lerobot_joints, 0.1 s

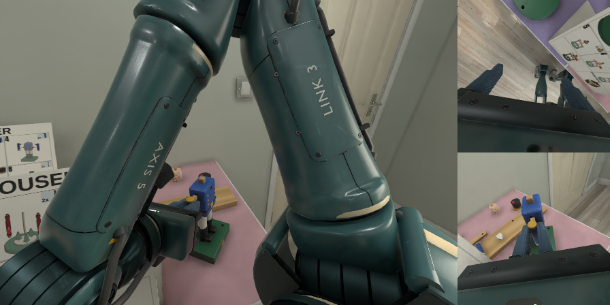R joints 153 6 -128 138 -69 98 163, 306 -226 170, 36 -83 -43, -92 -40 0, 14. L joints -23 139 39 87 -46 97 -154, 429 307 278, 0 0 -100, 0 -100 0, 110. Torso joints 245. Base. Head -52 25. Camera 86 -72 404, 56 -71 -42, -78 -62 0
{"right_j1.pos": 153.2, "right_j2.pos": 5.7, "right_j3.pos": -127.6, "right_j4.pos": 138.0, "right_j5.pos": -68.8, "right_j6.pos": 98.0, "right_j7.pos": 163.1, "right_grip.pos": 13, "left_j1.pos": -22.6, "left_j2.pos": 138.7, "left_j3.pos": 39.1, "left_j4.pos": 86.7, "left_j5.pos": -46.1, "left_j6.pos": 97.3, "left_j7.pos": -153.9, "left_grip.pos": 100, "t1.pos": 244.5, "forward.pos": 0.0, "left.pos": 0.0, "turn_left.pos": 0.0, "pan.pos": -51.7, "tilt.pos": 24.9}

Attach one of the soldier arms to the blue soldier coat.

{"right_j1.pos": 153.2, "right_j2.pos": 6.4, "right_j3.pos": -128.4, "right_j4.pos": 138.5, "right_j5.pos": -70.0, "right_j6.pos": 97.9, "right_j7.pos": 162.4, "right_grip.pos": 0, "left_j1.pos": -22.6, "left_j2.pos": 138.7, "left_j3.pos": 39.1, "left_j4.pos": 86.7, "left_j5.pos": -46.1, "left_j6.pos": 97.3, "left_j7.pos": -153.9, "left_grip.pos": 100, "t1.pos": 244.5, "forward.pos": 0.0, "left.pos": 0.0, "turn_left.pos": 0.0, "pan.pos": -51.6, "tilt.pos": 24.9}
